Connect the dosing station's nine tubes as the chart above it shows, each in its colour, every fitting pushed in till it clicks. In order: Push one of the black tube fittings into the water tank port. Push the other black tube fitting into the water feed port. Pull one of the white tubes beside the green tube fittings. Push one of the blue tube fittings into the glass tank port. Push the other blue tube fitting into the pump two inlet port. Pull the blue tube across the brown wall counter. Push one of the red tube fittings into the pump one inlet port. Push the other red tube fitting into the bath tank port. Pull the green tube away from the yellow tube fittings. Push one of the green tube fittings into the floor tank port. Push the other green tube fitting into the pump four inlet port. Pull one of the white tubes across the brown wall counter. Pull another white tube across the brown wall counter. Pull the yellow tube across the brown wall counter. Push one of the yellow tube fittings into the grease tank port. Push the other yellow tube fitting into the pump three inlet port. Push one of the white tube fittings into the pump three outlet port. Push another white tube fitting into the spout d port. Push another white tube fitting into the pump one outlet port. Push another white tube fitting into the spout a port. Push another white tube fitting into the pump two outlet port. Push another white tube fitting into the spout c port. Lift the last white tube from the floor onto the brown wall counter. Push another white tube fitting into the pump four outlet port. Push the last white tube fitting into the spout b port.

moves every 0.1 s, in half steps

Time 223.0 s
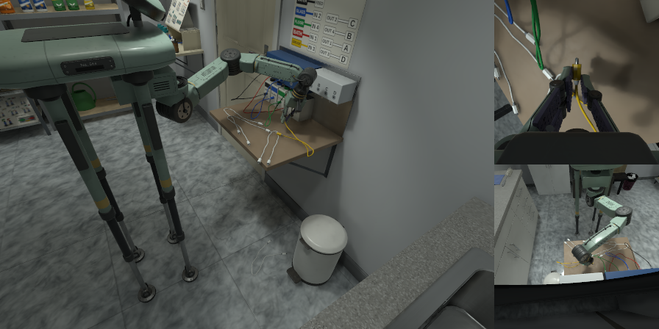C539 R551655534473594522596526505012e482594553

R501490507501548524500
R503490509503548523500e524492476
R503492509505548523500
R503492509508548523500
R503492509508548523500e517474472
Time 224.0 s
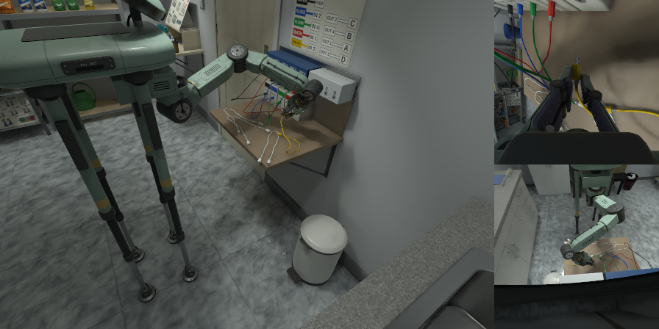C539 R553651539474575561553564444012e490586542

R510500524515542513500e493486498
R512508538513534510500
R519526560508518506500
R523540572
R527538565
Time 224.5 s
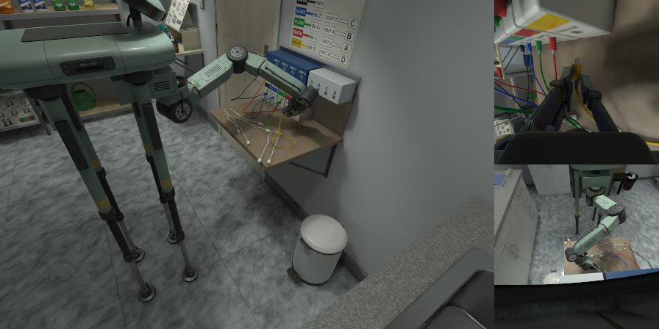C539 R558657552482568571537571441012e490588544

R525524546
R515510521
hold
hold
hold
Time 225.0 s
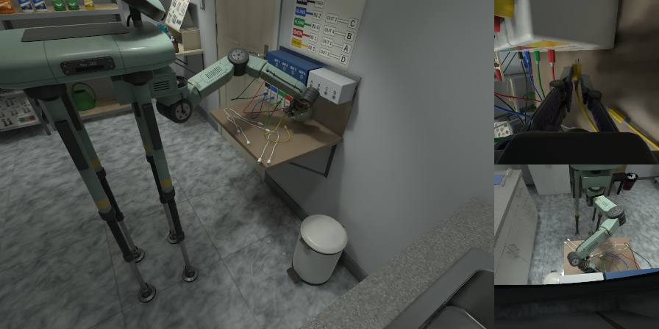C539 R560659556483568571537571440012e491591544

hold
hold
R507500504
R514498509499502501500e507500493
R514500509e509498492
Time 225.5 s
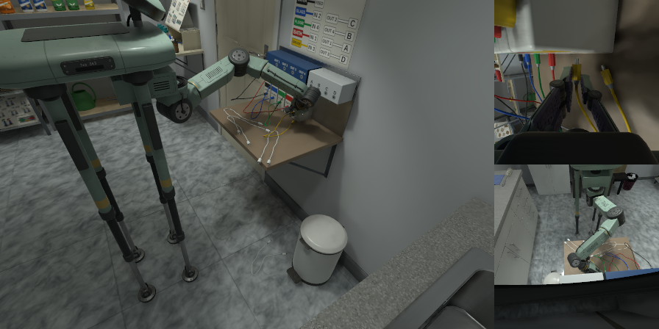C539 R562659558483569571536571440012e491591544

R513500507
R513500507
R514500509
R515500510
R517500512
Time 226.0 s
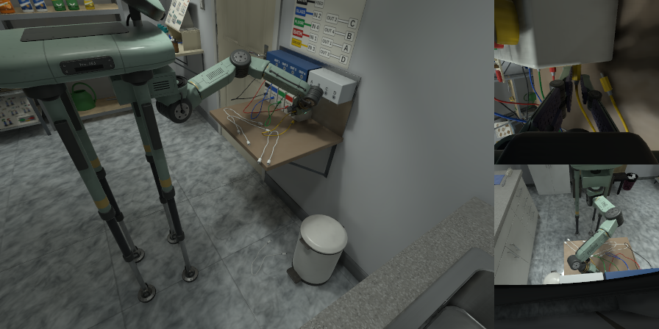C539 R565659559482569570536571440012e493592542

R515500510
hold
R510500507
hold
hold
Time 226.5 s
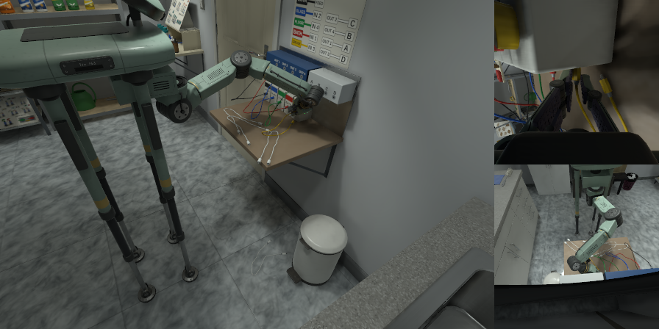C539 R565659559481569570536571440012e494593542

R504500504
R499500501
R497500500
hold
hold
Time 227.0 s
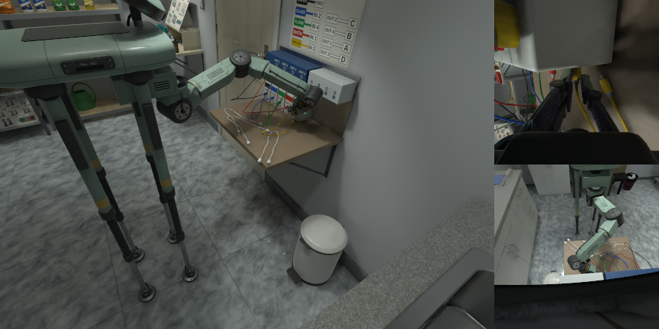C539 R565659559483569571536571440012e493592543

R500500500500498500514
R500500500500498500511
hold
hold
hold
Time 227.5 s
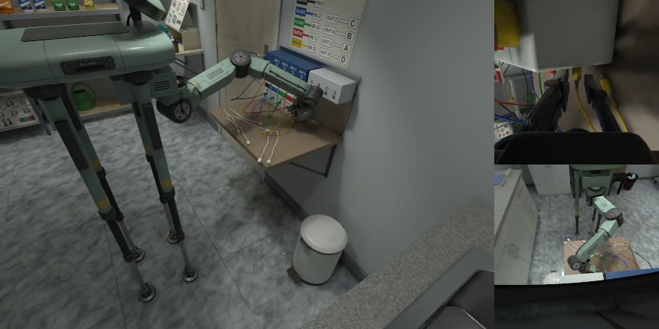C539 R565659559482569570537571440023e493592543

R500488486
R499476470500500500512
R499472462494496497500
R499478465487488493500
R497488475478476486500e491494506
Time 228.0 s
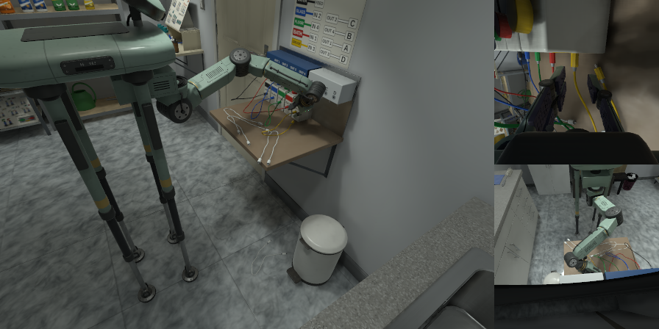C539 R565654552481573565543566438035e493590541

R499496482468466476500e483500520
R499502487464462471500e473508532
R500504489464462468500e467510538
R500506489465464467500e460508542
R502504490471466467500
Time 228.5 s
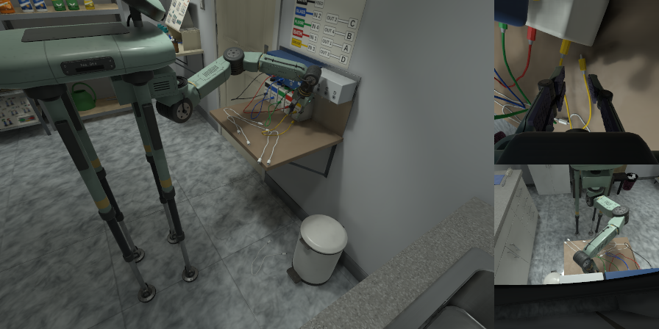C539 R565654548488593533576530442035e486592549

R502504493478474474500
R501504496485482481500
R501502496493490490500
R499500499497496497500
hold
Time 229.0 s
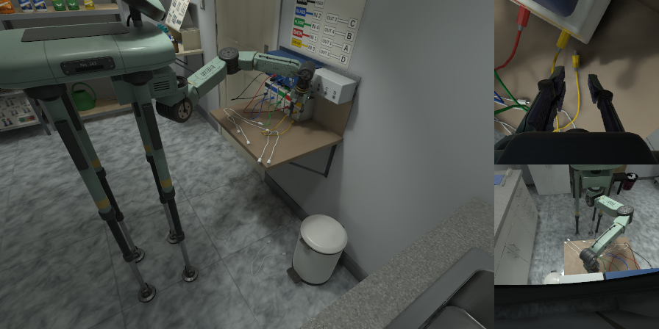C539 R565655547495597523585516450035e480593555

hold
R500512506500496500488
R498526507500492500500
R498534510500490500500
R498536510500492500500
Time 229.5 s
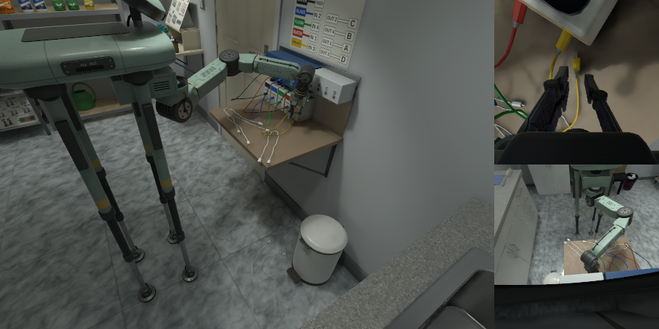C539 R565660549494597523588516454023e480595555

R497538511500494500500e501514504
R496540510e497512506
R497536508
R498532507
R499518504
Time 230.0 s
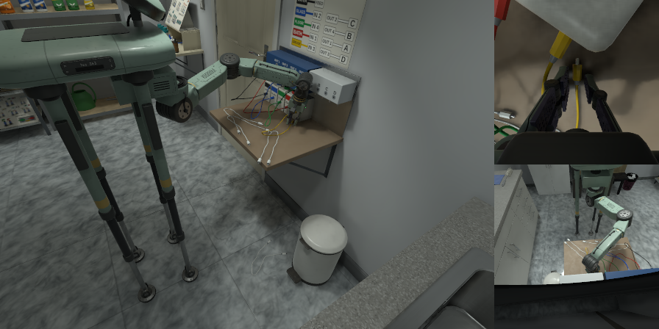C539 R564669551494597523588516456023e480600557

hold
hold
R500506500500500500476
hold
hold
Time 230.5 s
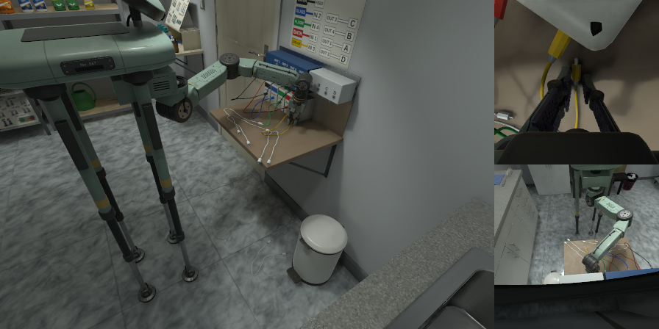C539 R564669551494597522589515456014e480600557

hold
hold
hold
hold
hold
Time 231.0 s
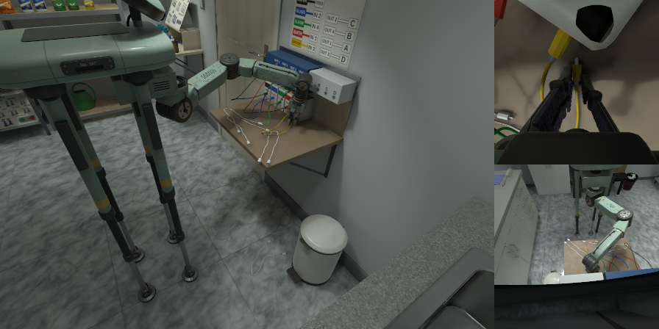C539 R564669551494597523589515456013e480600557

R496484496
R494460489
R495428480500504500500e493460493
R493406473499508499500e489448491
R493394470497520497500e480446494
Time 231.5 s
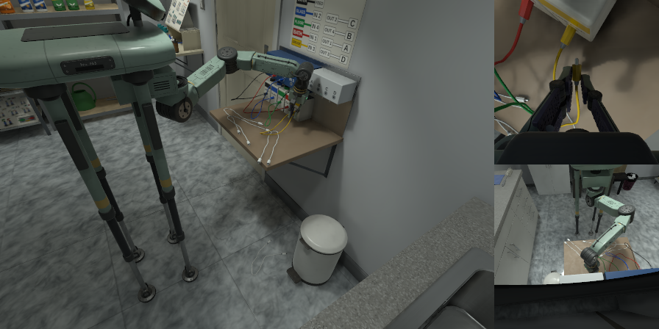C539 R563653546496597522587514452013e478593556

R492392472494530494500e473452498
R495392474493534493500e470456498
R492390480493534493500e469458500
R482394496493534496500e465464504
R471402519492536494500e453472512
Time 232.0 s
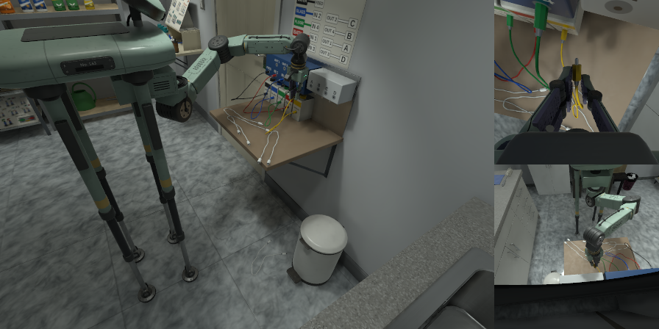C539 R559625542508598516568506427013e470581556

R461420549492536494500e442486523
R452442572493532496500e437500530
R447476588494522497500e433510535
R449508591e439518532
R468532590499502501500e460526525
